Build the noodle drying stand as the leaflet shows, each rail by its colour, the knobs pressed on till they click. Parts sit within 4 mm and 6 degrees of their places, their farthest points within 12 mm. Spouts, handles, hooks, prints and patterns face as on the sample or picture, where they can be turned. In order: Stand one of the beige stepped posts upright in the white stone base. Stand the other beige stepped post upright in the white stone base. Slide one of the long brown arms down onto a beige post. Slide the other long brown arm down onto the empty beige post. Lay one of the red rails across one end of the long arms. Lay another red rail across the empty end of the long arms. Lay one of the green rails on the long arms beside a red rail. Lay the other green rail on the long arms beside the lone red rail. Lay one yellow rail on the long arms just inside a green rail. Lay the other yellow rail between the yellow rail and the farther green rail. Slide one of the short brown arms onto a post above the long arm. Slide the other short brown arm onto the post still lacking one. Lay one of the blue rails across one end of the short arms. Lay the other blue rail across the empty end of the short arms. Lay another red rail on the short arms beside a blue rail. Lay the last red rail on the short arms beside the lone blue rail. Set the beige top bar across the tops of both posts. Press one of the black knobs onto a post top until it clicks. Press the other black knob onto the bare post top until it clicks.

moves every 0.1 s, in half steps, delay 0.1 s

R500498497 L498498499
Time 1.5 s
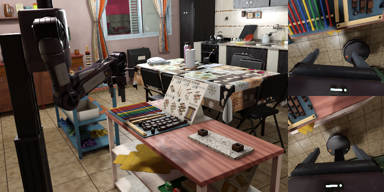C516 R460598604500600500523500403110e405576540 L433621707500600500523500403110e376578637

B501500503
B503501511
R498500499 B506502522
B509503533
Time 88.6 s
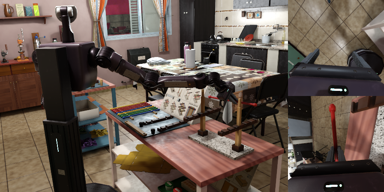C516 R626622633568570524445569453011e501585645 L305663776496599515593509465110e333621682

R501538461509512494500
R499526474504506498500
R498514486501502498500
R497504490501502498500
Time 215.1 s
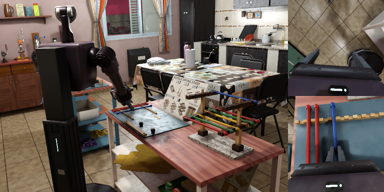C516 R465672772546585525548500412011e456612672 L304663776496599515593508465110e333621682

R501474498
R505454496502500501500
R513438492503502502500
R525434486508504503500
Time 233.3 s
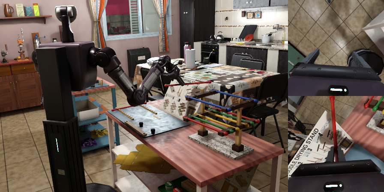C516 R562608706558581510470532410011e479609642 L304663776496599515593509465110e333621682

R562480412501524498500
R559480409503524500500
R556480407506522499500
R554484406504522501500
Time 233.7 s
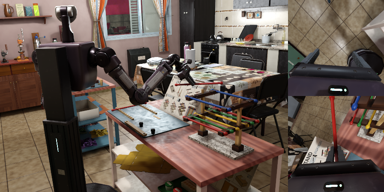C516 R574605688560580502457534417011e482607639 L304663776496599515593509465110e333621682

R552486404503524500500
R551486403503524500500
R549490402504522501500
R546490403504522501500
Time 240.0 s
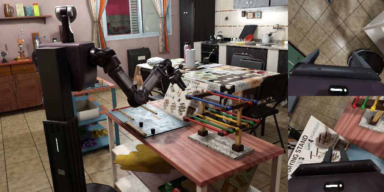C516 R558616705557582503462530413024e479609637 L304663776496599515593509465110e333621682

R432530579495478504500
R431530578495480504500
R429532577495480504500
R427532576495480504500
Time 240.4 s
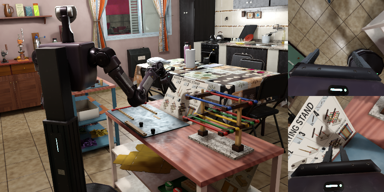C516 R543624723554584508476525406024e479609641 L304663776496599515593509465110e333621682

R427530573495480504500
R425530572496480502500
R424530571496480502500
R422530569493480502500
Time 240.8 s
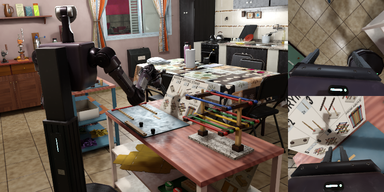C516 R524632742551585513492520402024e477609651 L304663776496599515593509465110e333621682

R421528568493480502500
R418530564494480501500
R420530563494480501500
R418528562494480501500
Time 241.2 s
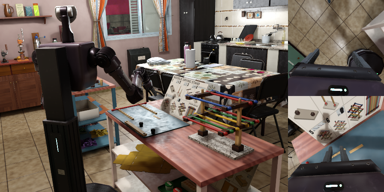C516 R509638755548586515505515401024e475609658 L304663776496599515593509465110e333621682

R415528562496480499500
R415530559494480498500
R416530558494480498500
R414530556496480499500
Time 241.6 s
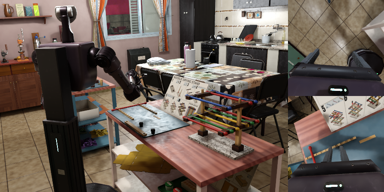C516 R488646771547587518522509403024e469607672 L304663776496599515593509465110e333621682

R413530555495480496500
R412530552495480496500
R416530548495480496500
R419532543496480495500
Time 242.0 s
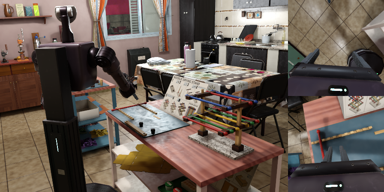C516 R468653783546586522536504407024e460605683 L304663776496599515593509465110e333621682

R426528537498482496500
R438524531498486496500
R456518520498490499500
R472510512500494500500
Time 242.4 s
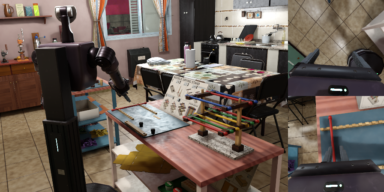C516 R455659791547585525546501411024e452602689 L304663776496599515593508465110e333621682

R485506504500496500500
R493502502
hold
hold
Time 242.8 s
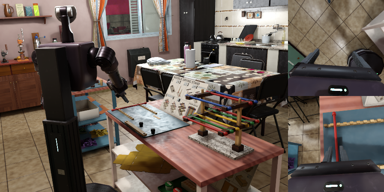C516 R452660792546585525548500412024e449601691 L304663776496599515593509465110e333621682

hold
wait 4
R504498495
R505498496
hold
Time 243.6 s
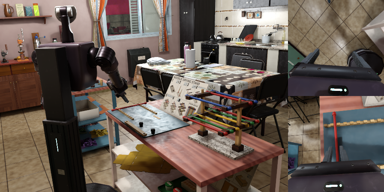C516 R452660792546585526548500412024e449601691 L304663776497599515593508465110e333621682

hold
R501512496e499496504
R501528496e494494508
R502538497498500499500e486494509
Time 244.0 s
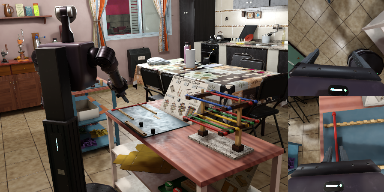C516 R453661792546585525548500412024e450601691 L304663776497599515593508465110e333621682

R500542497e479494512
R501536496
R501524496
R502512497
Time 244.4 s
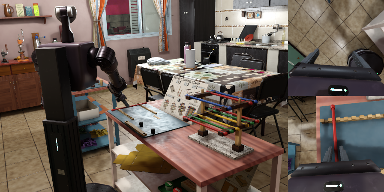C516 R453670792546585525548499412024e447600693 L304663776496599515593508465110e333621682

hold
R500498497
hold
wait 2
R502498497502500501476
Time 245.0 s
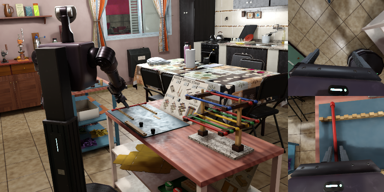C516 R453672792546585525548499412024e446600693 L304663776496599515593508465110e333621682

hold
hold
hold
hold
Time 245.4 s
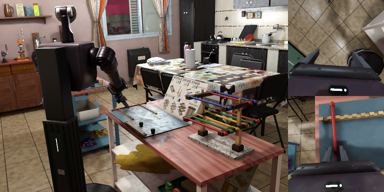C516 R453672792546585525548500412022e446600693 L304663776496599515593508465110e333621682

hold
hold
hold
R500488497
R501472498
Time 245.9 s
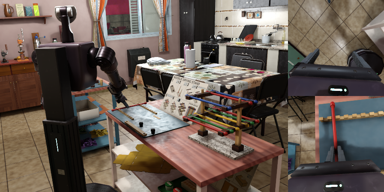C516 R453672792546585525548500412011e446600693 L304663776496599515593508465110e333621682

R505456496
R509442494502502501500
R520438490503502502500
R532442484503504502500
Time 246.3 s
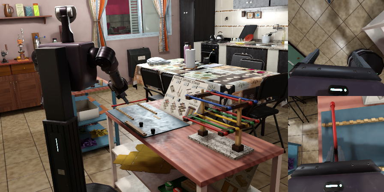C516 R454661791545585526547501412011e450601691 L304663776497599515593508465110e333621682

R541446478504506505500
R546446474505506506500
R554448467506506505500
R560448462508508503500
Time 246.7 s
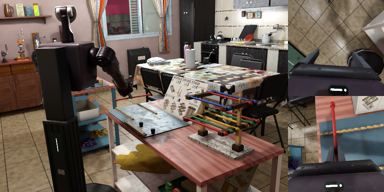C516 R465648786543586528543507410011e460605682 L304663776497599515593508465110e333621682

R565448458508510503500
R570450452508510503500
R573450447508510503500
R576450444508512503500
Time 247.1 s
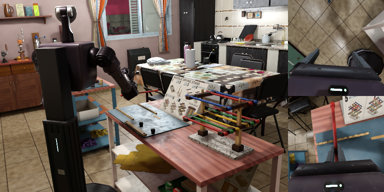C516 R480637776543585530537514408011e468608671 L304663776497599515593508465110e333621682

R575452441509514501500
R576456439510514500500
R577458435510514500500
R575460431507514500500
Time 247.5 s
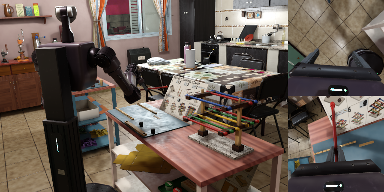C516 R495628764544584531528520406011e471610662 L304663776496599515593508465110e333621682

R573462430506516499500
R573464430507518498500
R573466427507518498500
R570468425507518498500
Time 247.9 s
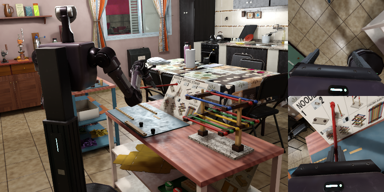C516 R512620748549582530516526405011e473611651 L304663776496599515593509465110e333621682

R569468422507518498500
R568470421507520498500
R566470419505520496500
R566470417505520494500
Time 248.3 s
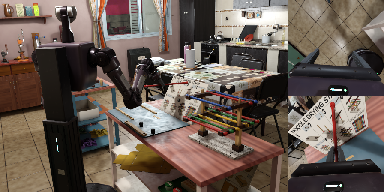C516 R527613731554580527503531405011e473613642 L304663776496599515593509465110e333621682

R562472414505520494500e495500466
R561472413504522495500
R558472411505522496500
R556474410504522495500
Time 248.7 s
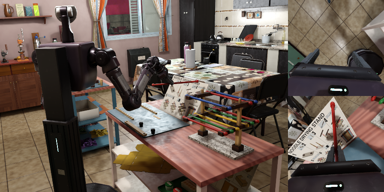C516 R542607712561577521489534407011e471613635 L304663776496599515593509465110e333621682

R554476408504522495500
R554474406504524495500
R550476405502524497500
R546476403501524496500
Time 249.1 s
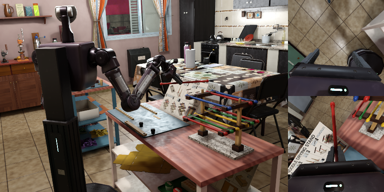C516 R554602692566574512474538411011e470613630 L304663776496599515593509465110e333621682

R545478401501524496500
R543478400502524497500
R540482398501524498500
R537484398500524500500
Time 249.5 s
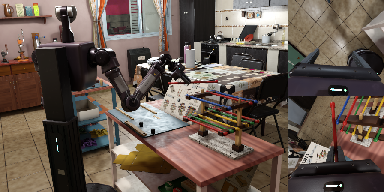C516 R564597670569573501459540418011e470612626 L304663776496599515593509465110e333621682

R535486397500524500500
R532490395500524500500
R529496392500524503500
R526500393499526504500
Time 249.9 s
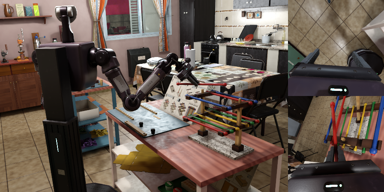C516 R572595647567573489445539426011e471611623 L304663776496599515593509465110e333621682

R525504394500526507500
R521510394501526508500
R517514401501524508500
R513516411501520508500
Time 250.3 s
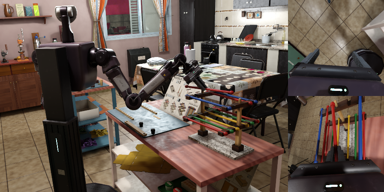C516 R578598623559577477429536439011e475608620 L305663776496599515593509465110e333621682

R509514427500516507500
R504510451499510504500
R501504471499506502500
R500500483
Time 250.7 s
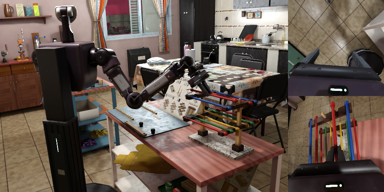C516 R580601609552580472422533447011e477606617 L305663776496599515593509465110e333621682

R499500492500502500500
hold
hold
hold
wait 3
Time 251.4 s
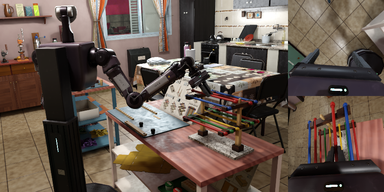C516 R580601608552580471421532448011e477605617 L305663776496599515593509465110e333621682

hold
R494498501
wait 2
R497496498
hold
R497498498
R497506498
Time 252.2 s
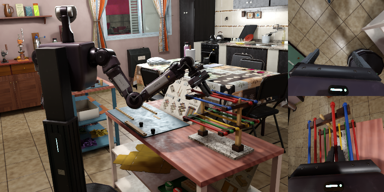C516 R580601608552580471421532448011e477605617 L305663776496599515593509465110e333621682

R498514496502498501500
R498516496
R498514499500500500500
R498514499
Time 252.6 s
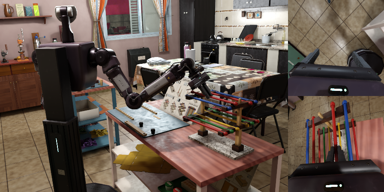C516 R580604607552581472421532448011e476606618 L305663776496599515593509465110e333621682

R497514498
R496514499
R497512500
R498506499
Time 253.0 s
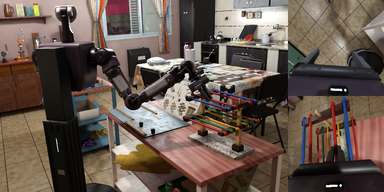C516 R580608607551581471421532448011e474608619 L304663776496599515593509465110e333621682

hold
hold
hold
hold
